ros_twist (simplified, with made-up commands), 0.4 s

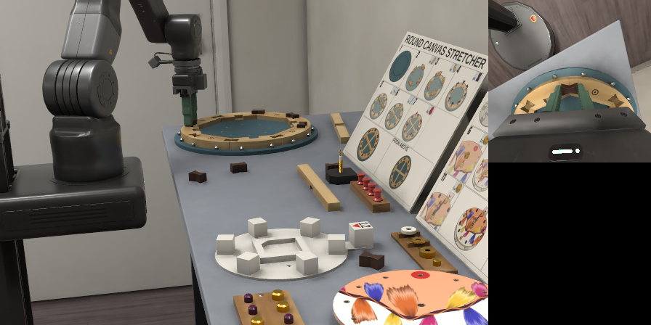R 302 331 44, 0 0 -100, 37 93 0, 31. Base. Camera 161 -1666 488, 13 95 -27, 99 -15 -5

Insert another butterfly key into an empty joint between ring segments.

twist: {linear: {x: 0.000, y: 0.000, z: -0.008}, angular: {x: 0.00, y: 0.00, z: 0.00}}
gripper: {position: 0.041}
cmd_vel: {linear: {x: 0.000, y: 0.000}, angular: {z: 0.000}}
